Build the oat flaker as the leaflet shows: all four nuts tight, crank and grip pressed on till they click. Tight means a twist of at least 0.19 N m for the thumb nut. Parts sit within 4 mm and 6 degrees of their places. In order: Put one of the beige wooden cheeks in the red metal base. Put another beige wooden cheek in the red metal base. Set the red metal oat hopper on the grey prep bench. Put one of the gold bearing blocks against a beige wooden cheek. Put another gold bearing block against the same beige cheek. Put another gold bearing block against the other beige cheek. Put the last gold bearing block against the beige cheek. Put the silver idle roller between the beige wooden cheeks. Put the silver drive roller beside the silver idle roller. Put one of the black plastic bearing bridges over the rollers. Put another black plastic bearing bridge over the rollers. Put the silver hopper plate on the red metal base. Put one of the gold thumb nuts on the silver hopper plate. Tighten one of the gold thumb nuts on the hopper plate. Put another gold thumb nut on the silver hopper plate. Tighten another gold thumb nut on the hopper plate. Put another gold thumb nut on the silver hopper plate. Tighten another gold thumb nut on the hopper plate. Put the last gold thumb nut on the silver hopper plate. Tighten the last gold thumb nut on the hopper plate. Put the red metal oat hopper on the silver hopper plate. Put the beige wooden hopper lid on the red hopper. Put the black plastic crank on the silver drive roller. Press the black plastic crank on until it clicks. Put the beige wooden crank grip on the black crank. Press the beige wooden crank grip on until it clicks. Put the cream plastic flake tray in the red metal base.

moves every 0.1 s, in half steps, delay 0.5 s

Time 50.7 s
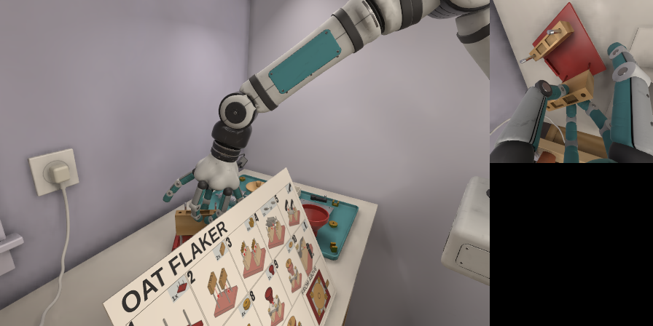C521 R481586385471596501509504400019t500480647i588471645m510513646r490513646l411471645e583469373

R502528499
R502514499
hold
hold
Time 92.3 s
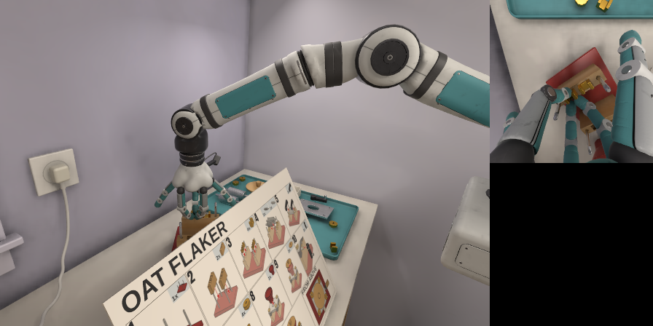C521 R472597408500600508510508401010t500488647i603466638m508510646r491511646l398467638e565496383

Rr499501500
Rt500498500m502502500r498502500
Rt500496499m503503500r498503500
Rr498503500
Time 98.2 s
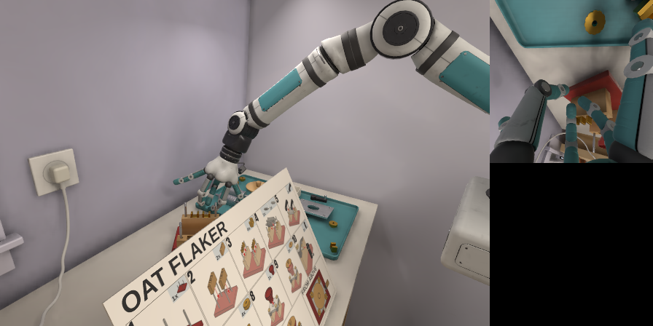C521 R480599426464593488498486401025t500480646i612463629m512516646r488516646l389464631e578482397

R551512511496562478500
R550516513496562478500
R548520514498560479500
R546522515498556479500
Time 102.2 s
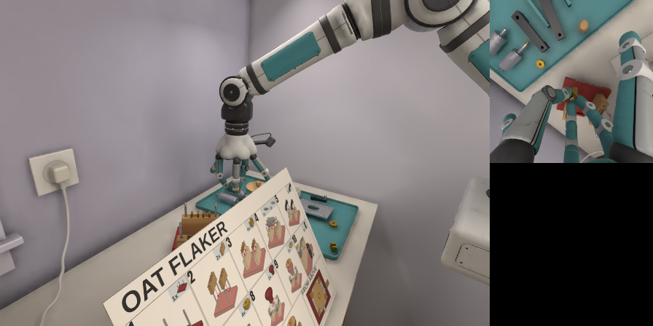C521 R494579409502600501462501408010t500488647i602467638m507511647r492511647l394466635e582472384

R476530447500474500500
R488548469500484500500r501498499
R497558489499490502500
R501554498
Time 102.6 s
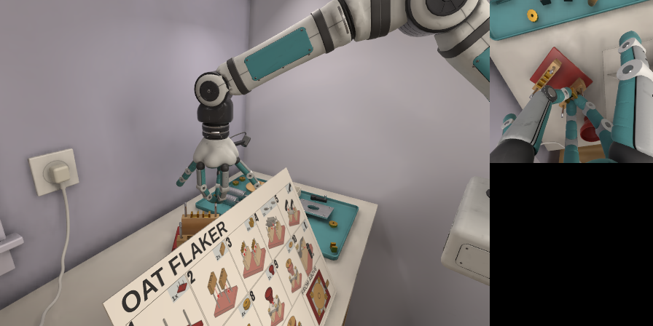C521 R484579391503600501499501400010t500488647i602467638m507510647r492510646l394466635e577476376

R502540499
R504520499
R504506501
R502498501500500500500
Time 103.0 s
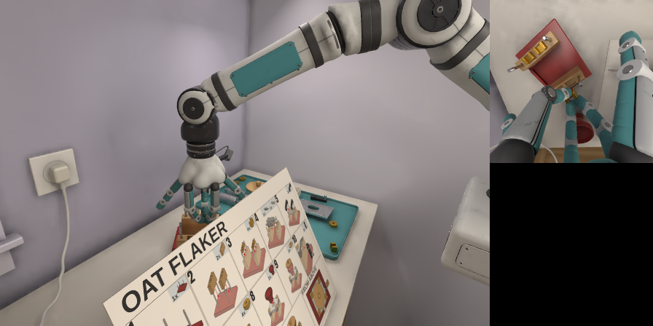C521 R481588385503600502510501401010t500488647i602467638m507510647r492510646l394466635e572481374

R502496501
hold
hold
R504498501499500502500
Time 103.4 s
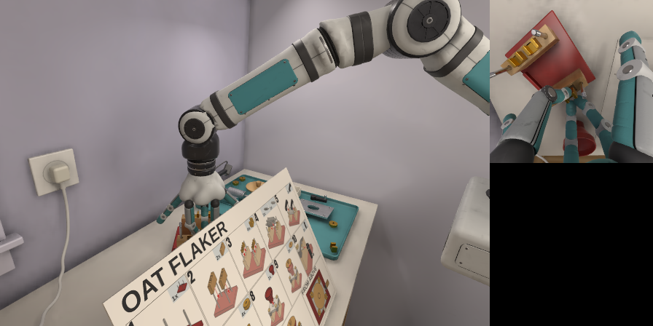C521 R481594385502600501510501401010t500488647i602467638m507510647r492510646l394466635e570484374

R506500502499500504500
R504500501m499495497
R504500501
R502504501
R504508501
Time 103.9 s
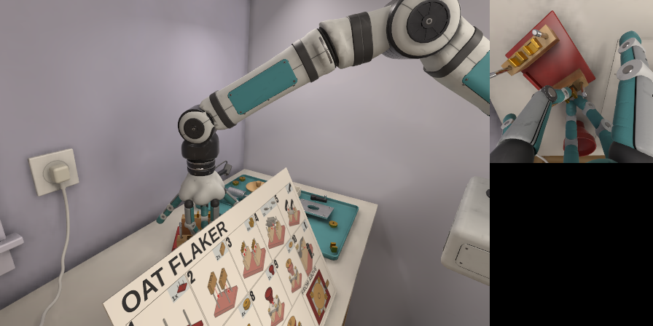C521 R481594385502600501510501401010t500488647i602467638m507510647r492510646l394466635e570484374

R502508499
R502506499
hold
R504498501
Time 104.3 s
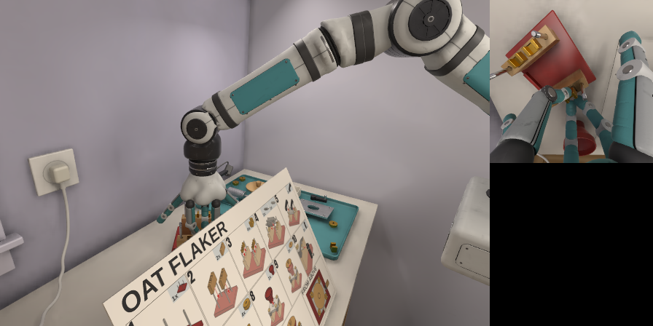C521 R482595385501600501510501401010t500488647i602467638m507510647r492511646l394466635e571483374

hold
hold
Rt500504498m500497499r500499500
Rt500501500m500499500
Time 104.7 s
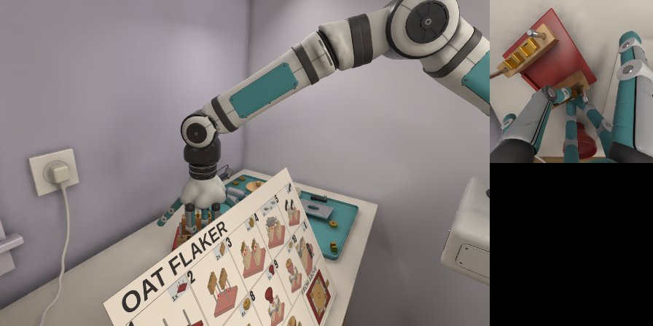C521 R482597385501600501510501401010t500488647i602467638m507510647r492511646l394466635e570484374

Rt500499500m500501500r499500500
hold
Rt500499499m501501499r499501499
hold
Rt500497500m502502500r498503500
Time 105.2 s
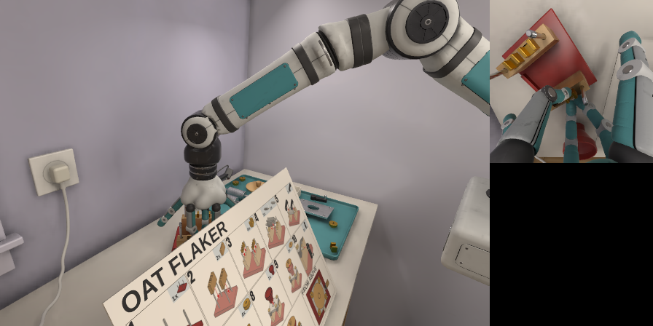C521 R482597385501600501510501401010t500487648i602467638m508511647r492511647l394466635e570484374

Rt500494499i503499497m503503500r497504500l498499498
Rt500495499i507498495l496498496
Rt500498499i508497493r499502500l495498495
Ri507497494l495498496
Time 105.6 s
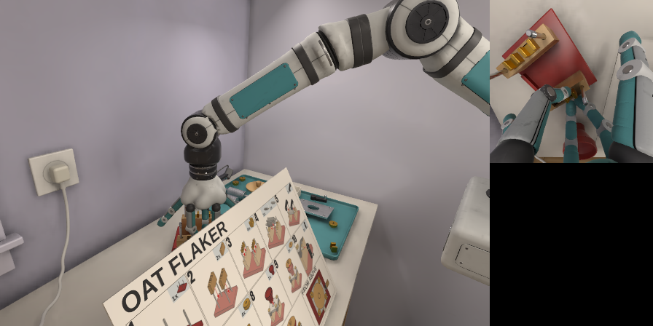C521 R482597385501600501510501401012t500486647i602467638m508512647r491511646l394466635e570484374

Ri503499497l496499497
Rt500501500i502499498
hold
hold
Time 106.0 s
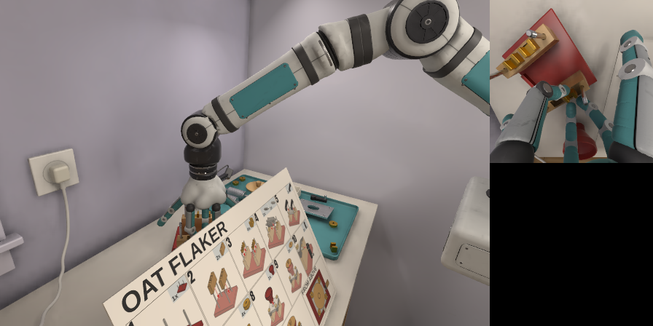C521 R482597385501600501510501401021t500481646i607466634m510514646r489515646l392465633e570484374

R502478501i504499496
R502456501t500499500m500501500
R502442501
R508444502498502501500
R521452512495504503500
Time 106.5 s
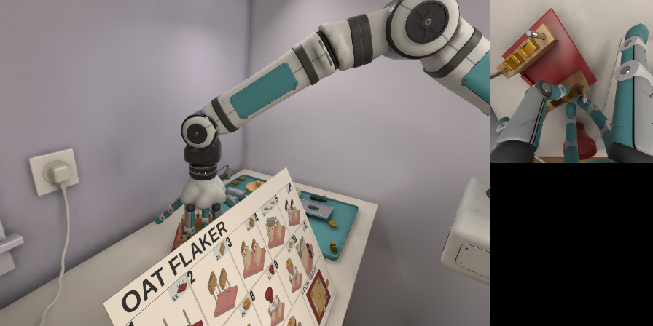C521 R482597385501600501510501401021t500482646i608465633m511515647r489515646l388464630e570484374

R540466526491506502500
R559476540485506502500
R574486547482508503500
R590496549482510505500
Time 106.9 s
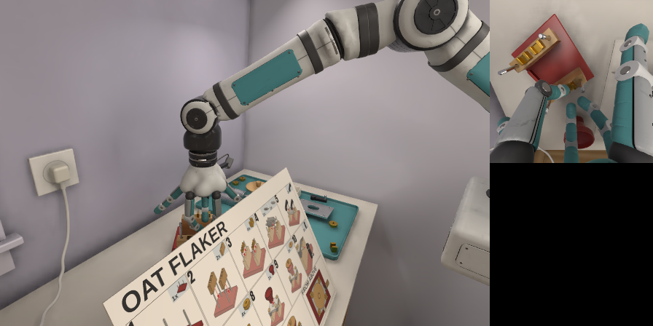C521 R482586385500600500510500400022t500481646i608465633m511515647r489515646l388464630e573479374

R600506542483512510500
R607520527482514511500
R607532510483514510500
R603546497485514510500
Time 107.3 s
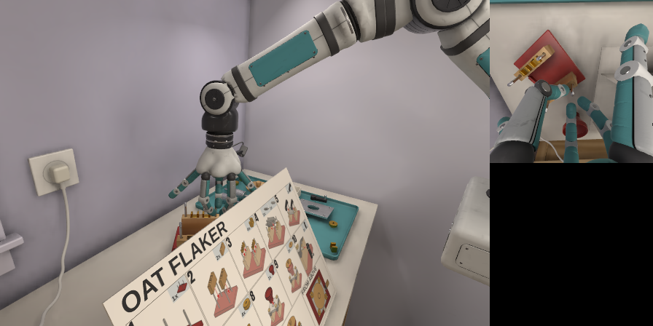C521 R495581394498599489504490401022t500481646i608465633m511516647r489515646l388464630e582470379

R598552487486516511500
R594552479488516511500
R586548477488514513500
R563542483491510510500
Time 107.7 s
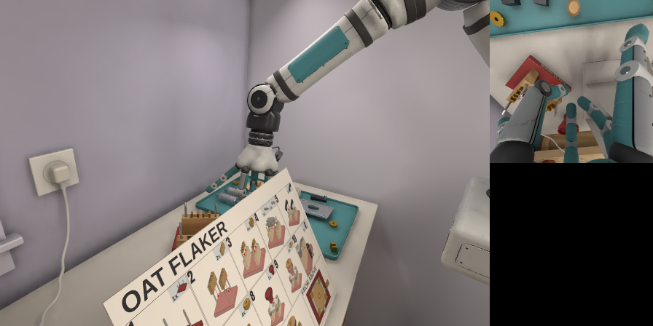C521 R515586399489597478497478403022t500481646i608465633m511516647r489515646l388464630e596461384

R533534493496506505500
R513518498
R504504499
hold
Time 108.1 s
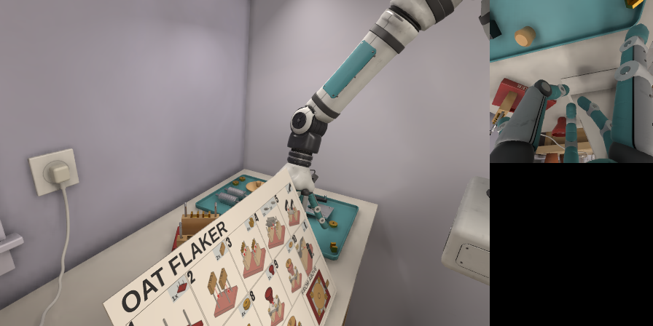C521 R534597394478593471488468406022t500481646i608465633m511516647r489515646l388464630e603457386

hold
R504510501
R506522502498498501500
R508524502
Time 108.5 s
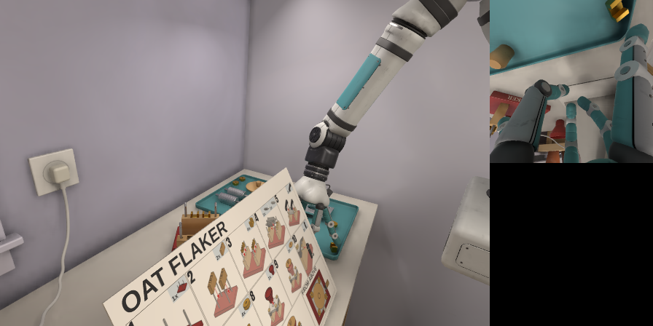C521 R538602393475592470486466407022t500481646i608465633m511516647r489515646l388464630e602458387

R506516502
R504508499
R504500501
R504498509
R503498518
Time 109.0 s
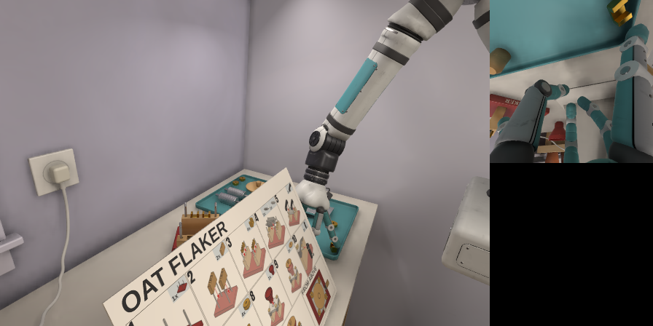C521 R539605394475592469487465407022t500481646i608465633m511516647r489515646l388464630e600460389

R503498524
R503498524
R504498522
R505498520
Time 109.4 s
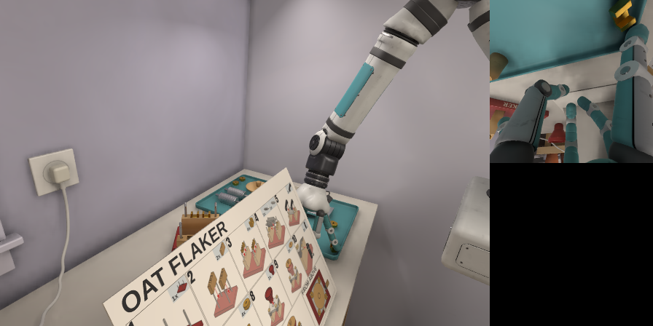C521 R539606394475592469487465407022t500481646i608465633m511516647r489515646l388464630e599460390

R502498513
hold
R502488499
R502480494
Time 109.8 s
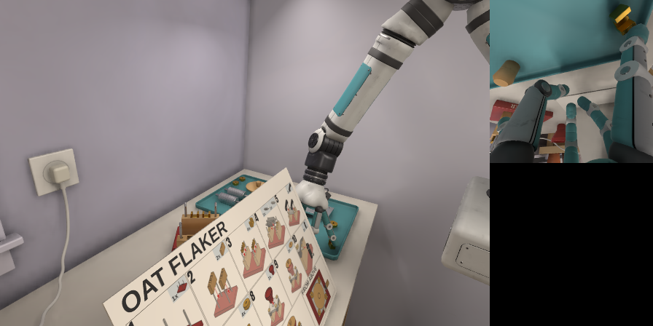C521 R539606399475592469488465407022t500481646i608465633m511516647r489515646l388464630e599461392

R502474492
R502476492
R503484497
R502494499
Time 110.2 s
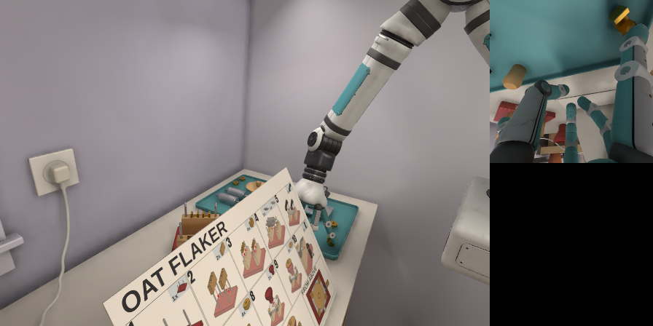C521 R539606401475592469487465407022t500481646i608465633m511516647r489515646l388464630e600461393

hold
hold
R508480502502510494500t500498500m502501500r499502500
R515464504502524486500
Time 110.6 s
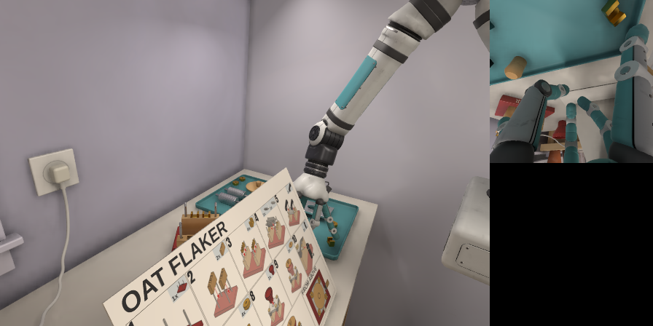C521 R539601399475592469487465407022t500481646i608465633m511516647r489515646l388464630e603458390

R531468507504540478500m501501500
R545482511505552474500
R549494512506558473500
R545500511508558473500
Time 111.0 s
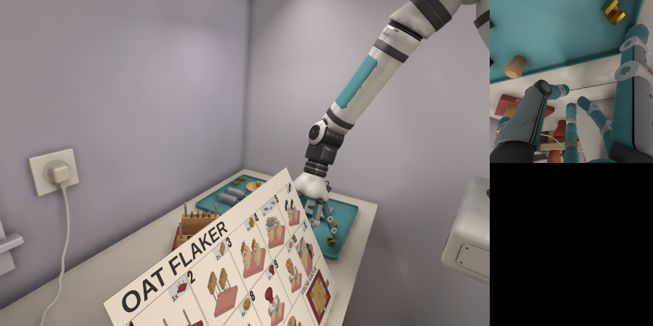C521 R540600400475592470484466407023t500480646i608465633m511516647r489515646l388464630e604457389

R541504510511558476500
R541506510512558479500
R541508510514558479500
R541510510514558481500
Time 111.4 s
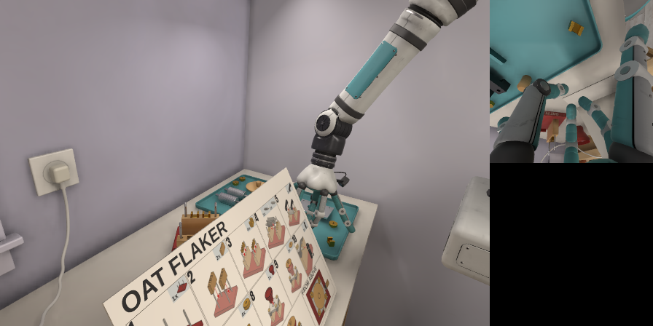C521 R548596402483597481448475419026t500479646i608465633m512517647r488517646l388464630e610453384

R541518510515558484500
R541528510518558487500
R533536510517548490500
R521538508510532495500
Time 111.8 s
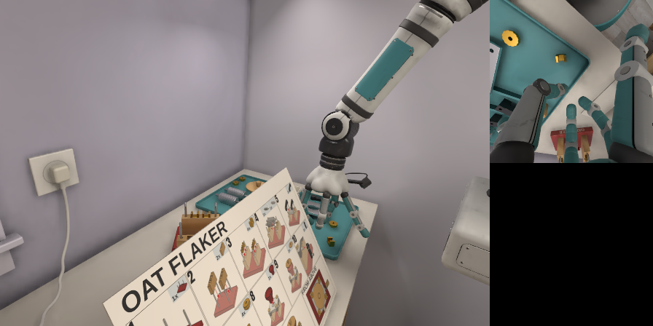C521 R556598405494600494416492447026t500479646i608465633m512517647r488517646l388464630e612452381

R509532505505516497500
R504516501
hold
hold
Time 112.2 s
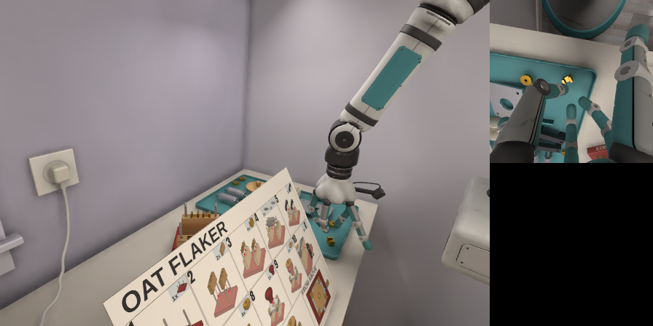C521 R565605407505600507401506486026t500479646i608465633m512517647r488517646l388464630e608453381

hold
R501512502500504500500
R503526503498506499500t500501500m499499500
R503530503t500504500m497496500r502497500
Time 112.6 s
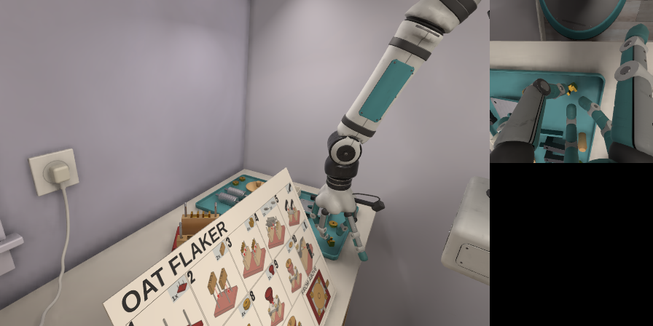C521 R565608407506599509401507491026t500479646i608465633m512517647r488517646l388464630e604455383

R504522501
R502512501t500504500m497496500
Rt500504500m497496500r502497500
Rt500504500m497496500r502497500
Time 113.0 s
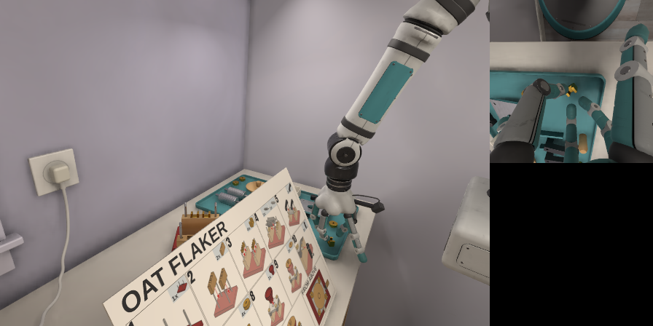C521 R565611408507599508401507493026t500479646i608465633m512516647r488517646l388464630e602457384

Rt500504500m497496499r502497500
Rt500505500m499499499r503497500
Rt500499500r503497500
Rr503496500
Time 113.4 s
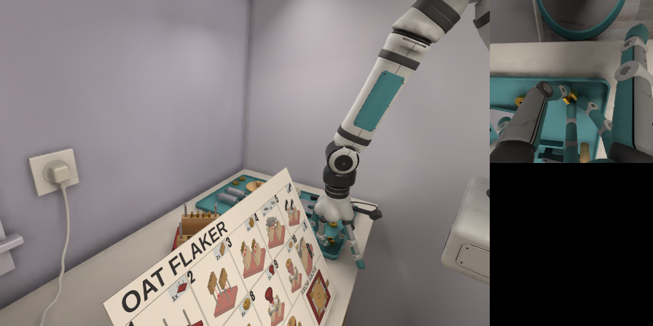C521 R565614408507599507401508493017t500484646i608465633m509512647r490514646l388464630e599459386

Rt500503499m499497499r500499500
Rt500507497i502499498m498496498r501498498l501500501
Ri500500499l503501503
R502494501t500505498i499500500l504501503
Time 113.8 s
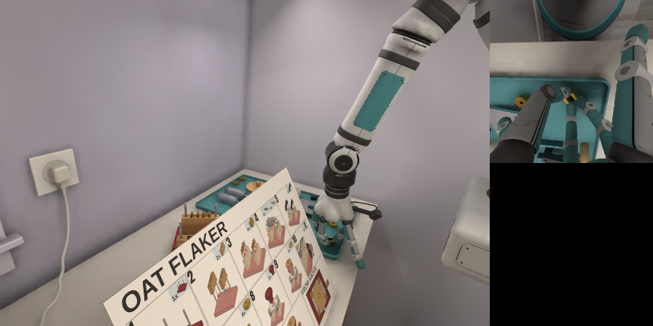C521 R565614408507599508401507493011t500487647i608465633m508511647r492511647l388464630e599459386

R496478499500498500500l504501503
R486460498500492500500i501500499
R453452497498478501500t500504498m498497498l504502503
R423454494496464501500l505502504
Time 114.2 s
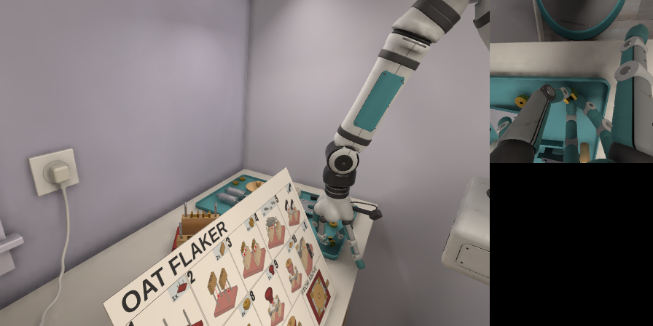C521 R565614408507599508401507493010t500487647i607465635m507510647r493511646l390464632e599459386

R407458492494456500500
R403460488493454504500
R402460486490452505500
R402460486490450507500
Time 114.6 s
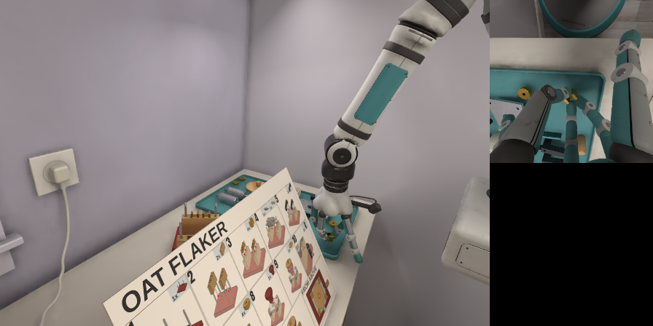C521 R561607408506600508401507485010t500487647i603467637m507511647r493511646l394465634e603456383

R403460484491448508500
R403462482493448508500
R404462478496448507500
R405464474498446506500
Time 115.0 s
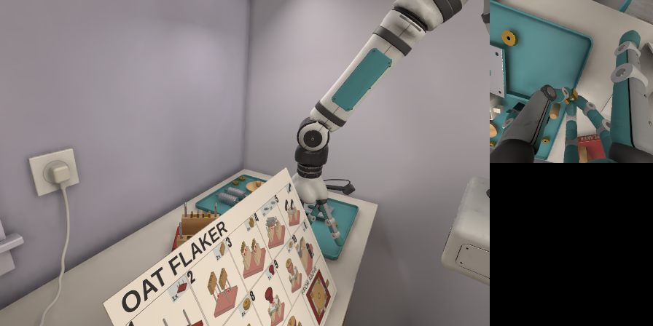C521 R539599405503600504412504453010t500487647i603467638m507511646r493511646l398467638e599458381

R405464470500444506500
R403466468502444507500
R404468466507446506500m497496498r502499499
R405474462509446505500
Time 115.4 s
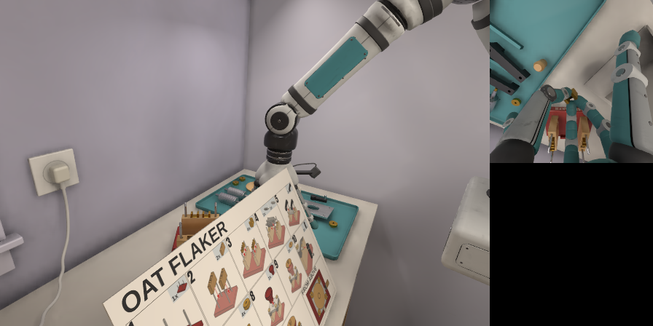C521 R515590400497600498440497420010t500487647i603467638m507511646r493511646l398467638e593461380

R406482458510448503500
R408496459510452501500
R428526467508464500500
R454554478506476500500
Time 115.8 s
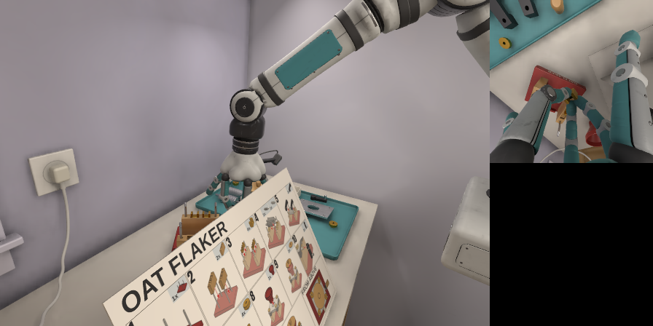C521 R496584394495600499473498404010t500487647i603467638m507511647r493511646l398467638e585467377

R478556489504488501500
R495542496
R504522501
hold
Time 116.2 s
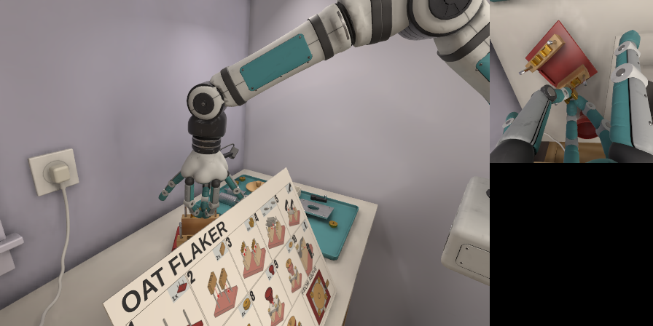C521 R477584386495600504507504400010t500487647i603467638m507511647r493511646l398467638e573479373

hold
hold
hold
R504498501498502499500
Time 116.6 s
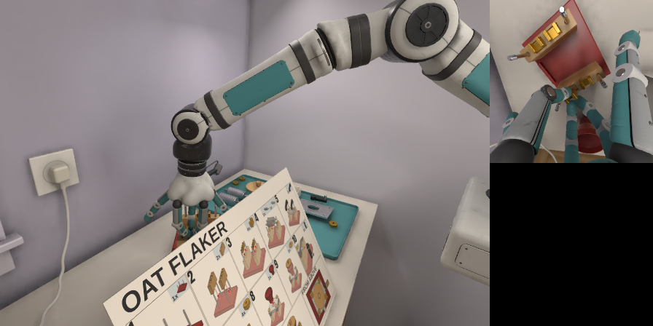C521 R474594384494600505513506401010t500487647i603467638m507511647r493511646l398467638e569486372

R504500501
R504502501
R502504501
R502504501
R502504501
R504504499
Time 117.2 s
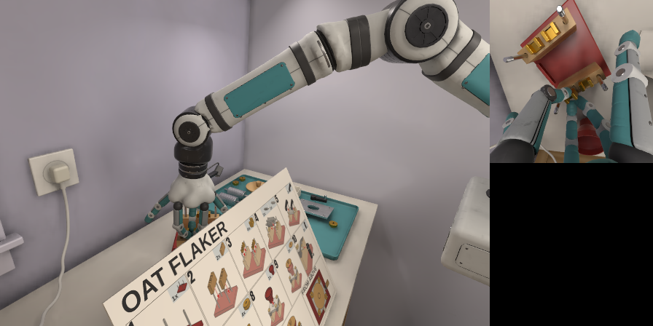C521 R474594384494600505512505401010t500487647i603467638m507511647r493511646l398467638e569486373

R504502499
Rm498496498r501498499
R502498501
hold
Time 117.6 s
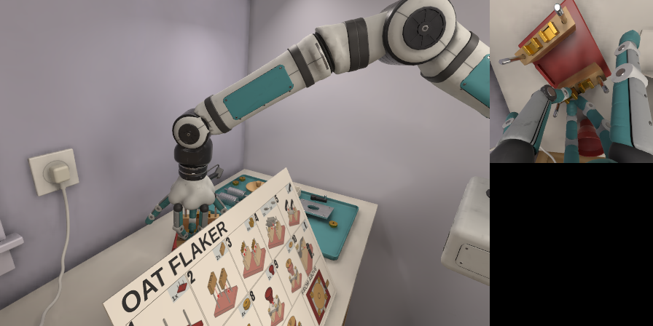C521 R474596385494600505512505401010t500487647i603467638m507511647r493511646l398467638e568487373

hold
hold
hold
Rt500502499i502499498m498497498r501499499
